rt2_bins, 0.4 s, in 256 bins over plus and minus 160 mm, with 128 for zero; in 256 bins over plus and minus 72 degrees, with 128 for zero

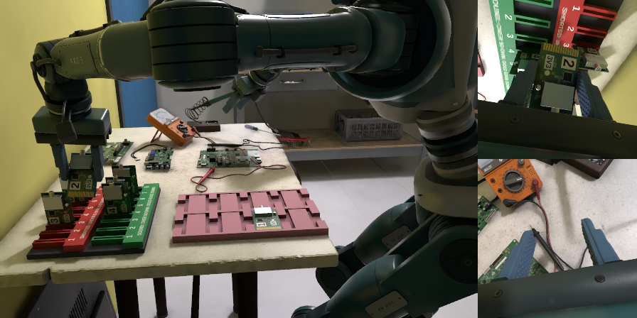R 531 -242 842, 68 -12 -72, -19 -98 -2, 58. L 516 383 852, 18 -19 -97, 88 48 7, 49. Base. Camera -43 876 1116, 42 -84 -33, -90 -44 -2

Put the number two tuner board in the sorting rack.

0 128 128 128 128 128 128 121 146 149 116 105 113 128 165 128 128 128
